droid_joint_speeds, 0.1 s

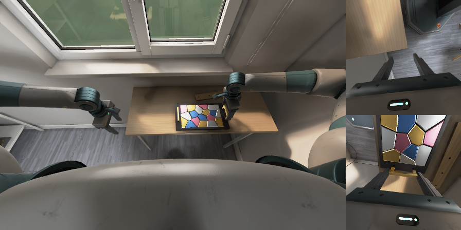R joints 78 55 -107 121 -116 84 -18, 472 -347 72, 1 -24 -97, 100 1 0, 99. L joints 90 62 -124 137 -116 67 -12, 380 310 89, 0 0 -100, -100 4 0, 72. Torso joints 794. Base. Camera 119 -1 700, 47 -1 -88, -2 -100 0

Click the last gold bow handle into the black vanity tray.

[-0.03, 0.01, -0.01, -0.03, -0.04, -0.03, -0.02, 0.31, 0.00, 0.00, 0.00, 0.00, 0.00, 0.00, 0.00, 0.44, 0.000, 0.000, 0.000, 0.00]
